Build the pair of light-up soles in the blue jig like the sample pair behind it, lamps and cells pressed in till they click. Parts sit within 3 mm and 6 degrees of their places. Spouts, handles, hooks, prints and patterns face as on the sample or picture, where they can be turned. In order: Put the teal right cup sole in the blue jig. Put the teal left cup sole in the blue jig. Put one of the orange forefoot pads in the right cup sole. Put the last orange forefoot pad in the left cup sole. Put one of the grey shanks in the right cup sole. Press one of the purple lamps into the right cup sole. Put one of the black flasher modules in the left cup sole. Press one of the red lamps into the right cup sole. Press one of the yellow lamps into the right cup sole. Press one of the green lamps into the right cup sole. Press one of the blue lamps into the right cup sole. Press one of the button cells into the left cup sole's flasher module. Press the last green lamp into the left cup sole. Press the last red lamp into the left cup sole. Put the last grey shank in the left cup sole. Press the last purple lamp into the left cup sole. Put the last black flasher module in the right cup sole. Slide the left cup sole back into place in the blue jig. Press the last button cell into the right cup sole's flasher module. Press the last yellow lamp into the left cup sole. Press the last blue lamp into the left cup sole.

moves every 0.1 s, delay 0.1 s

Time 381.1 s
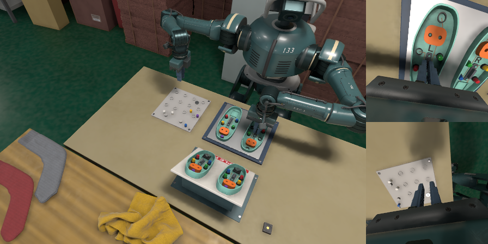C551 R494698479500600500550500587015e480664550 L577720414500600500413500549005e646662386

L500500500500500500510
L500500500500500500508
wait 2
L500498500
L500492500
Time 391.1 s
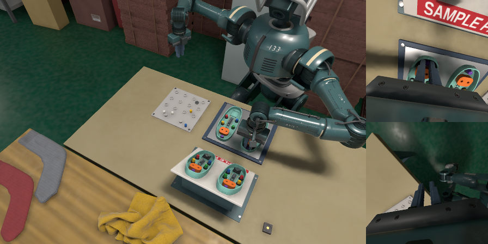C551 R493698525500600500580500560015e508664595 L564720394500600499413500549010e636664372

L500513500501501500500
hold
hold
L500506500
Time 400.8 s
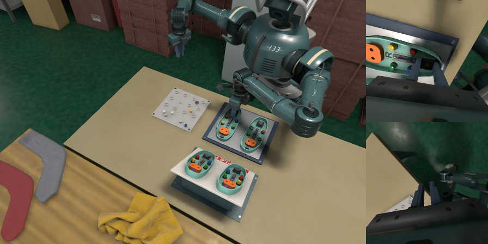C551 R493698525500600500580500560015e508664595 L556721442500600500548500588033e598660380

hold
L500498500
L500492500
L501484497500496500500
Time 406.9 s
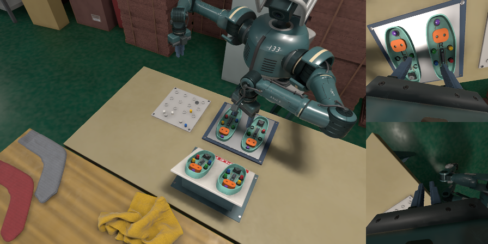C551 R493698525500600500580500560015e508664595 L556707423500600500449500586069e618653374

L453501542501536500465e439499525
L453501543501536501500e442502530
L452500543500536501500e446502534
L453501542500536501500e450503538
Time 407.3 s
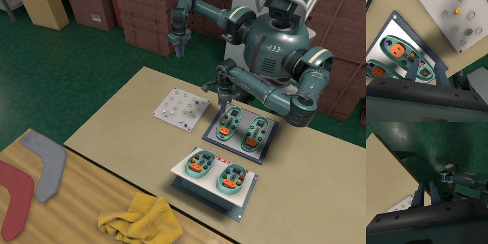C551 R493698525500600500580500560015e508664595 L537707441501600500498500600033e591652385

L453503542500536501500e454503542
L457506538501533501500
L464510531501528501500
L475514521500520501500
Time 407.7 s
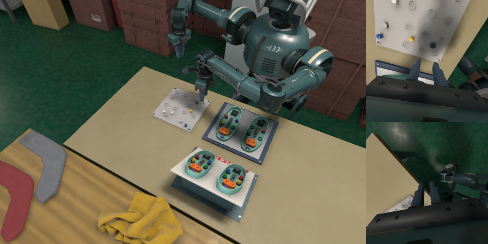C551 R493698525500600500580500560015e508664595 L519709458501600500545500589030e572654402

L487515510500512501500
L495513503500506501500
L498508500
hold
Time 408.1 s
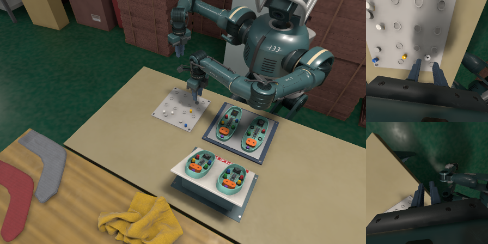C551 R493698525500600500580500560015e508664595 L514714462500600500560500580030e566658408

L500501499500500500500
hold
hold
hold
L500507501500498500500
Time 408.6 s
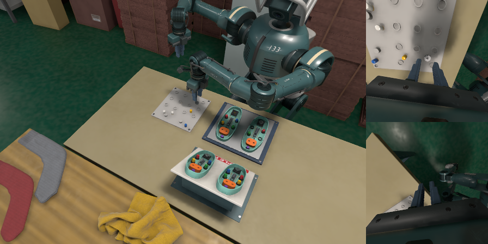C551 R493698525500600500580500560015e508664595 L513715462500600500560500580030e566658408

L500513501500496500500
L500518501500496500500
L499518501
L500514500
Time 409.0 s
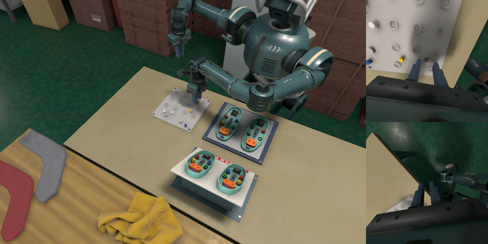C551 R493698525500600500580500560015e508664595 L513720462500600500556500583030e566661408

L500509500
L500504500
hold
hold
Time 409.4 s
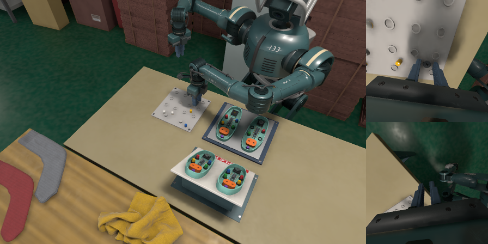C551 R493698525500600500580500560015e508664595 L513724462500600500556500583030e566663409

L500500500500500500480
hold
hold
hold
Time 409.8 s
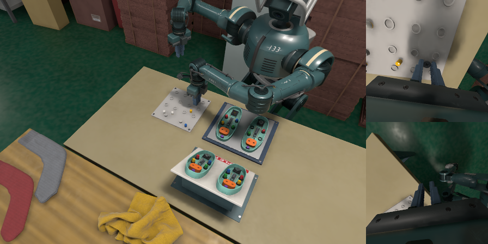C551 R493698525500600500580500560015e508664595 L513724462500600500556500583019e566663409

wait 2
L500494500
L501486499e502491498
L507475496500503500500e506484493
L517470492500507500500e511480487
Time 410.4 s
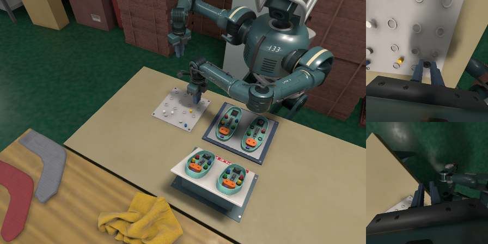C551 R493698525500600500580500560015e508664595 L514720462500600500556500583018e566662408

L533474485500511500500
L546483479500514500500
L553492475500515499500
L554498475500515499500
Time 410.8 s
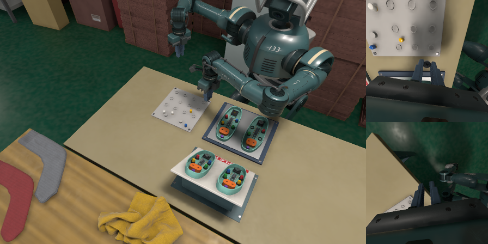C551 R493698525500600500580500560015e508664595 L528710455499600500569501572018e574655399

L553502475500514499500
L551504476500513499500
L543507480500512499500e536502477
L533510485500509499500e528503484
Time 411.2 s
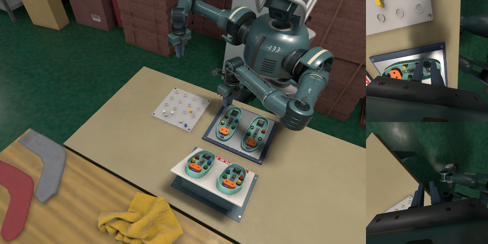C551 R493698525500600500580500560015e508664595 L549711445499600500582501557018e590657385

L519511492500506499500
L508512497
L502509499
L500504500
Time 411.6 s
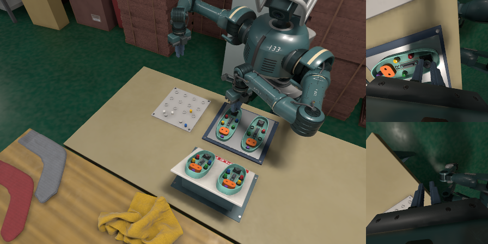C551 R493698525500600500580500560015e508664595 L556715442500600500586500551018e598658380

L500501500
hold
hold
L500502500
L499504501
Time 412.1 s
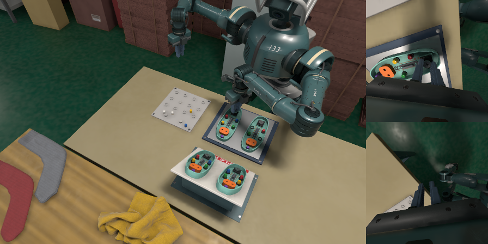C551 R493698525500600500580500560015e508664595 L556716442500600500586500551018e598659380

L500505501
L500505500
L500504500
L500503500
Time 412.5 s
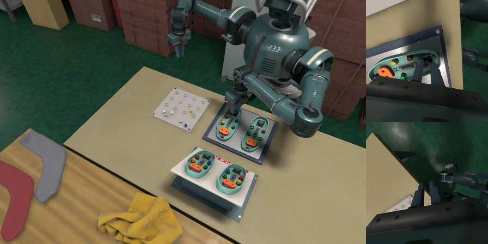C551 R493698525500600500580500560015e508664595 L556718443500600500586500551018e598660380

L500501500
hold
hold
L500506500
L500511500
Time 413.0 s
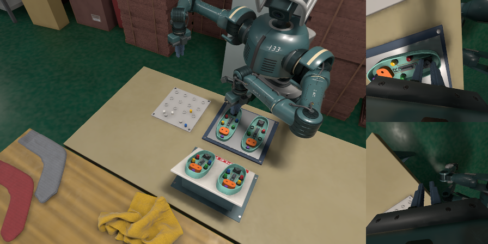C551 R493698525500600500580500560015e508664595 L556718443500600500586500551018e598660380

L500511500
hold
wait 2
L500506500
L500501500500500500510
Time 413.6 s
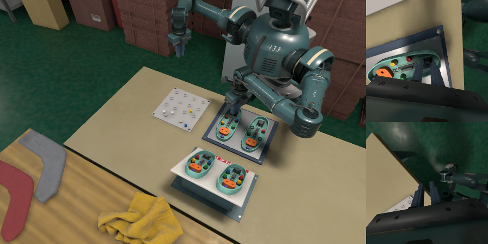C551 R493698525500600500580500560015e508664595 L556719443500600500586501551018e598661380

L500500500500500500507
hold
hold
L500500500
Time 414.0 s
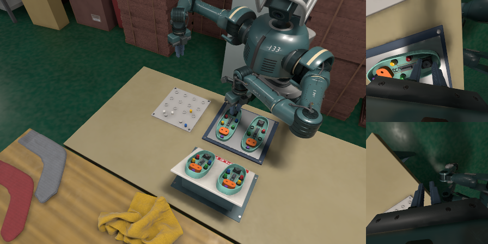C551 R493698525500600500580500560015e508664595 L556719443500600500586501551025e598661380

L500494500
L498488500
L487480501
L474477503500500500495
L458481505
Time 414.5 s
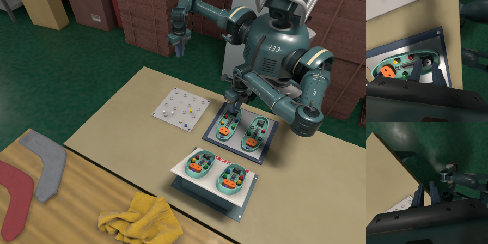C551 R493698525500600500580500560015e508664595 L554714443500600500586501552025e597658381

L446489506
L440496506e464497526
L439500507e465499528
L440502507e467500530
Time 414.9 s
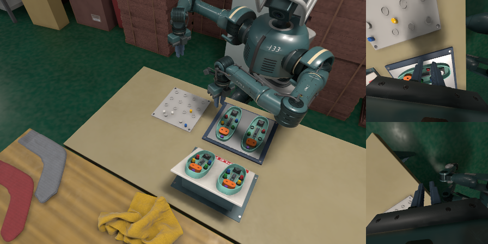C551 R493698525500600500580500560015e508664595 L534709445500600500586500552020e584656389

L443504506
L452507505
L463510504
L478512502
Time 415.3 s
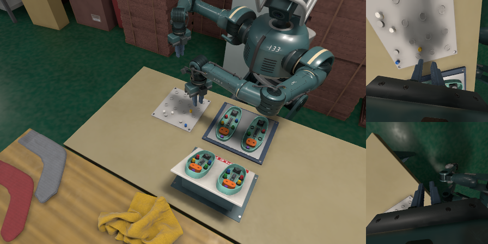C551 R493698525500600500580500560015e508664595 L511710447501600500586500552020e571657402

L489513500
L497509500
L499505500
hold
